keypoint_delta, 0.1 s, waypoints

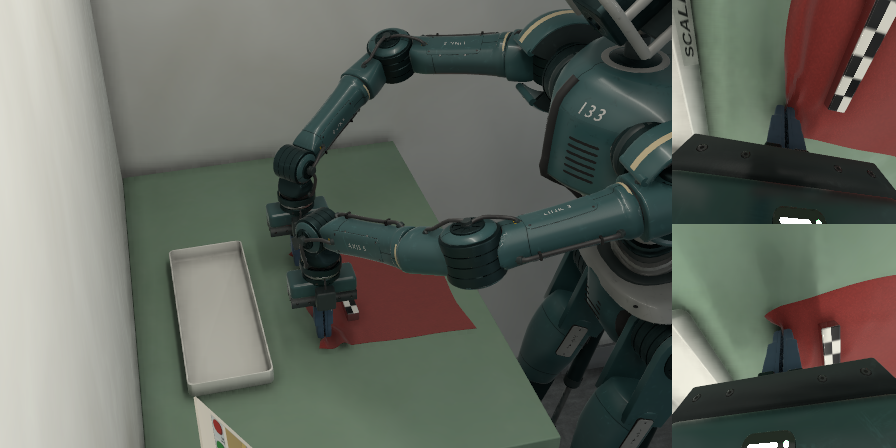R -99 1086 1481, 0 100 1, 98 0 22, 2. L -52 1086 1272, 0 100 1, 98 0 20, 2. Base. Camera 1099, -2 56 83, 100 3 0

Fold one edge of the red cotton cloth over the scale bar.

R528476507477497495485501496 L518475503504500501495500499 B500499500
